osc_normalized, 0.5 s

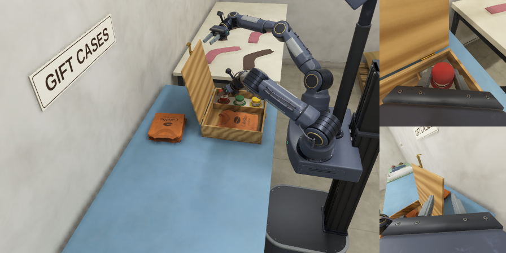R 661 -377 353, 51 81 -30, 82 -56 -12, 43. L 551 -277 85, 58 -41 -71, -57 -82 0, 49. Base. Camera 276 1348 1113, 23 -76 -61, -97 -26 -5

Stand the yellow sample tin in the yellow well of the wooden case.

[0.000, 0.000, 0.000, 0.000, 0.000, 0.000, 0.21, 0.001, 0.004, -0.045, 0.000, 0.000, 0.000, 0.19, 0.000, 0.000, 0.000]
